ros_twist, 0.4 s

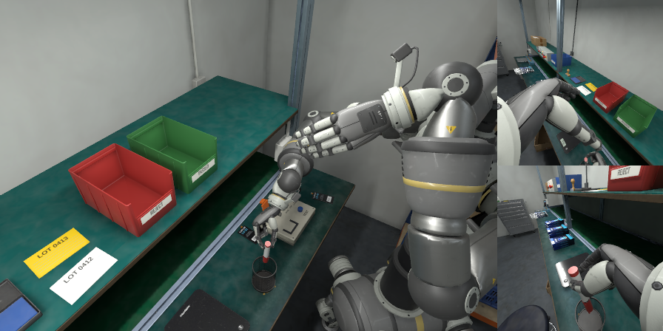R 582 -35 244, 0 70 -72, 100 0 0, 5, tips 13 27 104, 13 51 105, 5 38 53, -8 36 47, -19 35 43. L 531 65 705, 33 -69 -65, -90 -43 0, 81, tips 13 10 103, 18 -89 104, 3 -89 105, -11 -90 102, -24 -88 86. Camera 751 501 1006, -16 -76 -64, -98 20 1

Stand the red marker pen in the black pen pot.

right_twist: {linear: {x: 0.002, y: -0.004, z: -0.027}, angular: {x: 0.03, y: -0.01, z: 0.01}}
right_gripper: {position: 0.000}
right_thumb: {thumb_x: 0.000, thumb_y: 0.000, thumb_z: 0.000}
right_index: {index_x: 0.000, index_y: 0.000, index_z: 0.000}
right_middle: {middle_x: 0.000, middle_y: 0.000, middle_z: 0.000}
right_ring: {ring_x: 0.000, ring_y: 0.000, ring_z: 0.000}
right_little: {little_x: 0.000, little_y: 0.000, little_z: 0.000}
left_twist: {linear: {x: 0.000, y: 0.000, z: 0.000}, angular: {x: 0.00, y: 0.00, z: 0.00}}
left_gripper: {position: 0.081}
left_thumb: {thumb_x: 0.000, thumb_y: 0.000, thumb_z: 0.000}
left_index: {index_x: 0.000, index_y: 0.000, index_z: 0.000}
left_middle: {middle_x: 0.000, middle_y: 0.000, middle_z: 0.000}
left_ring: {ring_x: 0.000, ring_y: 0.000, ring_z: 0.000}
left_little: {little_x: 0.000, little_y: 0.000, little_z: 0.000}
